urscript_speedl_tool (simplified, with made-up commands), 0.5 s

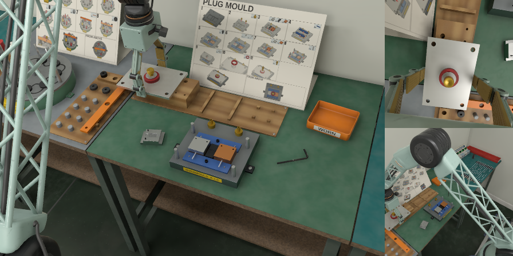R -219 841 1067, 0 100 0, -42 0 -91, 143. Base. Camera 1672, -7 72 70, 100 9 0

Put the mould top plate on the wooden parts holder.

speedl(in_tool([0.000, 0.000, 0.008, 0.01, 0.00, 0.00]), a=5)
rq_move(20)
set_base([0.000, 0.000, 0.000])
